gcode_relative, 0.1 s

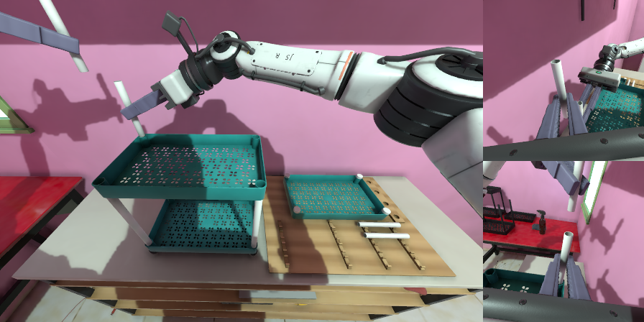R 520 257 369, 1 91 -42, 100 -2 0, 13. L 522 317 496, 57 -71 -42, -78 -63 0, 13. Base. Head 0 40. Camera 155 0 519, 77 0 -64, 0 -100 0

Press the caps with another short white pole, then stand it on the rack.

T1 G91 G1 X-0.1 Y0.0 Z-1.7 A0.0 B0.0 C0.0 S0.1
T2 G91 G1 X0.0 Y0.0 Z0.0 A0.0 B0.0 C0.0 S0.3
